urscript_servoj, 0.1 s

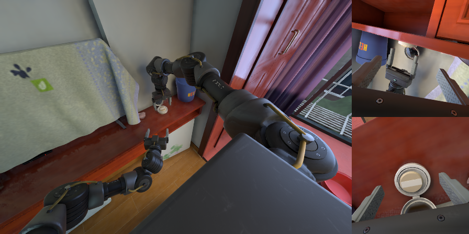R joints 91 25 -113 48 -74 15 124, 657 -362 56, 0 -1 -100, 16 99 -1, 100. L joints 53 -8 -118 79 51 -48 52, 505 -223 40, 78 -61 -18, 62 79 0, 100. Torso joints 679. Camera 113 -49 609, 53 -42 -73, -62 -79 0
servoj([1.5901, 0.4338, -1.9714, 0.8370, -1.2833, 0.2649, 2.1687]) # right
rq_move(23) # right
servoj([0.9184, -0.1449, -2.0667, 1.3873, 0.8981, -0.8301, 0.9145]) # left
rq_move(24) # left
set_torso([0.679])

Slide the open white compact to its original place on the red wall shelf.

servoj([1.7107, 0.5555, -2.0116, 1.1623, -1.2799, 0.2494, 2.3471]) # right
servoj([0.9168, -0.1454, -2.0674, 1.3842, 0.8979, -0.8282, 0.9160]) # left
set_torso([0.680])
